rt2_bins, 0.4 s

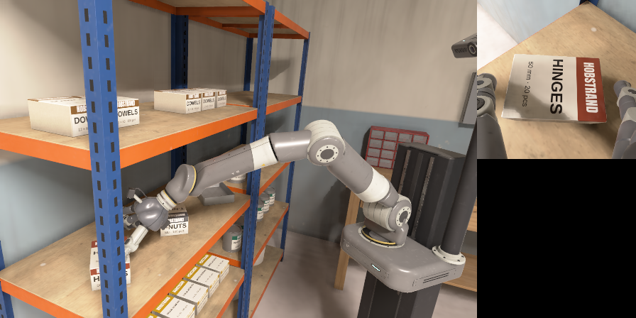R 911 -160 88, 77 1 -63, 1 -100 0, 152, tips 0 -93 176, 30 125 157, 0 90 178, -30 125 157. Camera 903 672 592, -38 -88 -29, -92 38 6

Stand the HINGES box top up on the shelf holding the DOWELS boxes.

0 131 129 112 126 128 128 0 128 128 128 128 128 128 128 128 128 128 128 128
